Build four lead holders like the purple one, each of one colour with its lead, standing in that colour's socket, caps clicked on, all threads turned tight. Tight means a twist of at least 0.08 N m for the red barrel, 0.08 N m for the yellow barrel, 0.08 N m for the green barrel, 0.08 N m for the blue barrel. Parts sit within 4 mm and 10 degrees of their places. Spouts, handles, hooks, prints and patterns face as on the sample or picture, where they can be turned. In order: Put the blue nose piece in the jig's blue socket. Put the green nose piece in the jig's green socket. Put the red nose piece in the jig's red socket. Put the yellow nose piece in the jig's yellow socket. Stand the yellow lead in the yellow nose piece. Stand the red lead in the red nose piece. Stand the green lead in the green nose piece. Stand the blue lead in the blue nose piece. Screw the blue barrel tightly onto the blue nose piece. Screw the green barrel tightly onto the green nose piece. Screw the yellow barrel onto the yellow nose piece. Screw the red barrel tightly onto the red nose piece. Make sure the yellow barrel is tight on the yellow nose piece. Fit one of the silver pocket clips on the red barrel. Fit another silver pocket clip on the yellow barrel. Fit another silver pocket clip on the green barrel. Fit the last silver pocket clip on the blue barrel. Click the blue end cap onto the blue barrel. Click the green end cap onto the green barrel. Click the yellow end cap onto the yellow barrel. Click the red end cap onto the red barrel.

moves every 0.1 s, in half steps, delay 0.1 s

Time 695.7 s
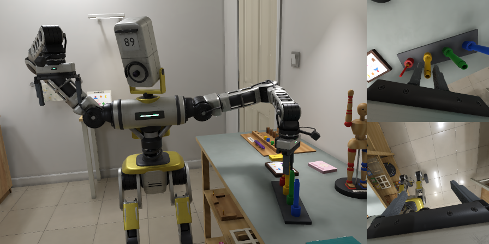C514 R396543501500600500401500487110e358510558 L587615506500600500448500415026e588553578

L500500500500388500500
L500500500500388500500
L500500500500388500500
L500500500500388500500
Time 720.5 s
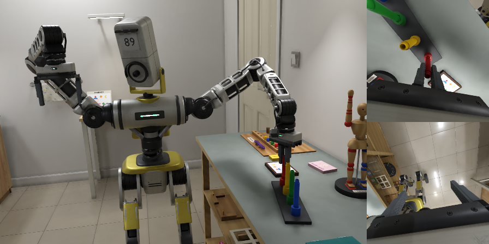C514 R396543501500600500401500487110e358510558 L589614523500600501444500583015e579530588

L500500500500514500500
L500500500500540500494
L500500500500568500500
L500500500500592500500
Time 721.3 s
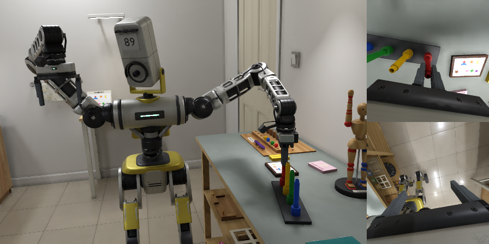C514 R396543501500600500401500487110e358510558 L589614523500600501528499596015e581536591

L500500500500612500500
L500500500500612500500
L500500500501610502500
L502500499501610502500
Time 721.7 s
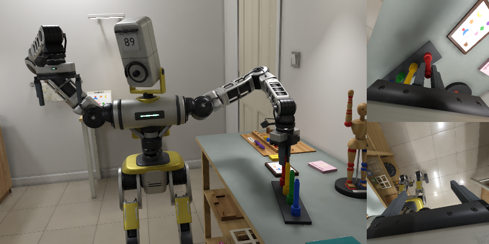C514 R396543501500600500401500487110e358510558 L589614523501600501590499544015e583540592

L500500500500612500500
L501500502498612501500
L500500500500612500500
L500500500500612500500
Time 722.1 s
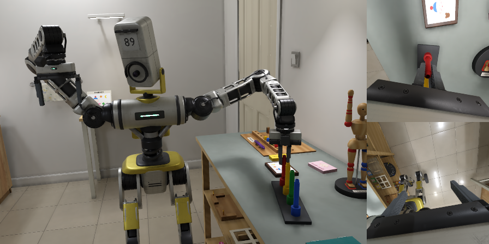C514 R396543501500600500401500487110e358510558 L589615524500600500593500463015e584543593

L500500500500612500500
L502500499501612502500
L502500499501612502500
L500500500500610500500
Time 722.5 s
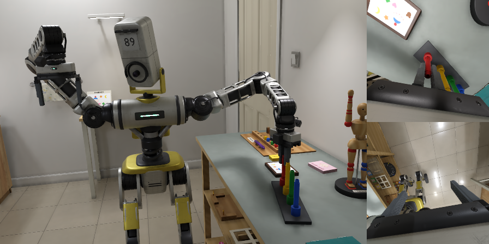C514 R396543501500600500401500487110e358510558 L589615523500600501535501406015e584546594

L500500500500610500500
L500500500500612500500
L500500500500612500500
L500500500500612500500
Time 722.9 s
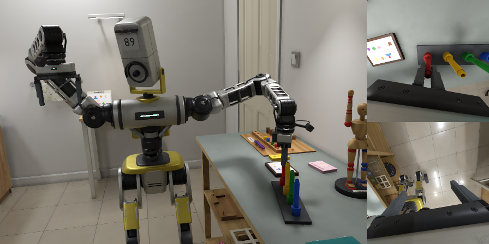C514 R396543501500600500401500487110e358510558 L589615523500600501454501411015e585548594

L500500500500600500500
L500500500500580500500
L500500500500554500511
L502500499500524500500
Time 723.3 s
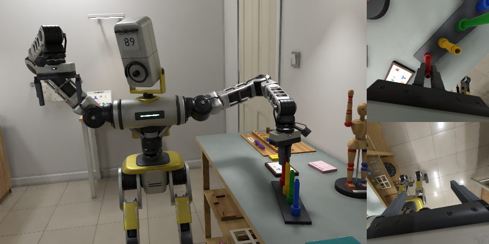C514 R396543501500600500401500487110e358510558 L589615523500600500407500464015e585549594

hold
L500500500500500500500
L498500501500486500500
L500500500500462500500
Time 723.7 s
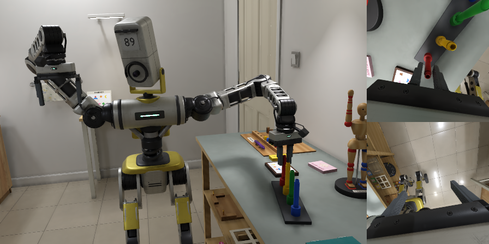C514 R396543501500600500401500487110e358510558 L589615523500600500403500474026e585549594

L500500500500434500500
L500500500500408500500e500500500
L500500500500394500500
L500500500500388500500
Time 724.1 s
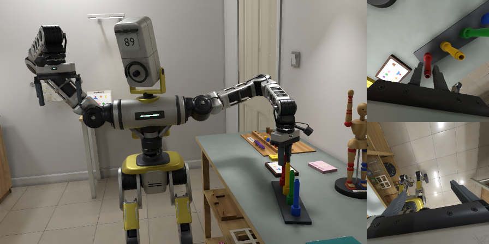C514 R396543501500600500401500487110e358510558 L589615523500600501425501434026e585549594

L500500500499388498500
L500500500499388498500
L500500500500388500500
L500500500500388500500
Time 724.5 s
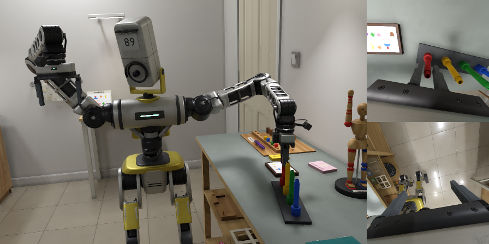C514 R396543501500600500401500487110e358510558 L589615523500600500498500400026e584547594

L500500500500388500500
L500500500499390498500
L500500500499390498500e499496498
L500500500500388500500
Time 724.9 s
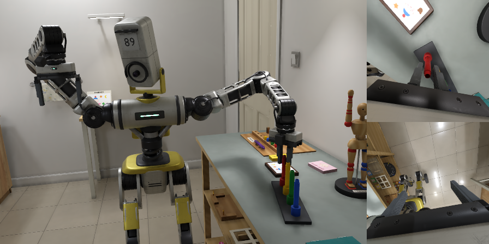C514 R396543501500600500401500487110e358510558 L589615523500600500573500432026e584544593

L500500500500388500500
L500500500500388500500
L500500500499388498500
L500500500499388498500
